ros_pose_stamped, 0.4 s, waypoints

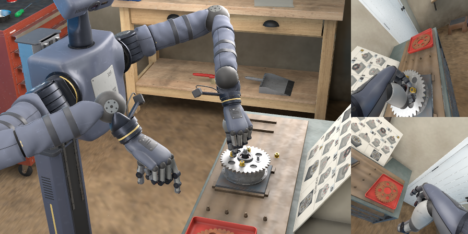R 459 -324 1102, 0 0 -100, 100 0 0, 56, tips 15 -1 125, 15 95 126, 6 44 74, -10 40 65, -22 39 59. L 506 77 973, 0 0 -100, -63 78 0, 9, tips 15 -30 124, 15 -65 126, 7 -43 69, -10 -41 62, -21 -39 57. Base. Camera 939 -1207 1826, -38 79 -48, 91 42 -4
right_pose: {position: {x: 0.4593, y: -0.3236, z: 1.1022}, orientation: {x: 0.708, y: 0.707, z: 0.002, w: 0.001}}
right_gripper: {position: 0.0559}
right_thumb: {thumb_x: 0.0152, thumb_y: -0.0014, thumb_z: 0.1246}
right_index: {index_x: 0.0147, index_y: 0.0952, index_z: 0.1256}
right_middle: {middle_x: 0.0063, middle_y: 0.0439, middle_z: 0.0738}
right_ring: {ring_x: -0.0099, ring_y: 0.0398, ring_z: 0.0655}
right_little: {little_x: -0.0217, little_y: 0.0387, little_z: 0.0591}
left_pose: {position: {x: 0.5064, y: 0.0772, z: 0.9732}, orientation: {x: 0.334, y: -0.943, z: 0.000, w: 0.001}}
left_gripper: {position: 0.0091}
left_thumb: {thumb_x: 0.0149, thumb_y: -0.0300, thumb_z: 0.1242}
left_index: {index_x: 0.0149, index_y: -0.0649, index_z: 0.1257}
left_middle: {middle_x: 0.0066, middle_y: -0.0434, middle_z: 0.0689}
left_ring: {ring_x: -0.0100, ring_y: -0.0410, ring_z: 0.0617}
left_little: {little_x: -0.0212, little_y: -0.0395, little_z: 0.0567}
base: {forward: 0.0000, left: 0.0000, turn_left: 0.000}

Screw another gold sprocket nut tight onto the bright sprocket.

right_pose: {position: {x: 0.4596, y: -0.3233, z: 1.1020}, orientation: {x: 0.708, y: 0.707, z: 0.001, w: 0.001}}
right_gripper: {position: 0.0562}
right_index: {index_x: 0.0148, index_y: 0.0956, index_z: 0.1256}
right_middle: {middle_x: 0.0064, middle_y: 0.0436, middle_z: 0.0731}
right_ring: {ring_x: -0.0099, ring_y: 0.0399, ring_z: 0.0656}
right_little: {little_x: -0.0212, little_y: 0.0384, little_z: 0.0586}
left_pose: {position: {x: 0.5074, y: 0.0773, z: 0.9737}, orientation: {x: 0.607, y: -0.794, z: 0.000, w: 0.003}}
left_gripper: {position: 0.0094}
left_thumb: {thumb_x: 0.0150, thumb_y: -0.0300, thumb_z: 0.1243}
left_index: {index_x: 0.0147, index_y: -0.0645, index_z: 0.1256}
left_middle: {middle_x: 0.0066, middle_y: -0.0435, middle_z: 0.0709}
left_ring: {ring_x: -0.0099, ring_y: -0.0404, ring_z: 0.0641}
left_little: {little_x: -0.0212, little_y: -0.0395, little_z: 0.0587}
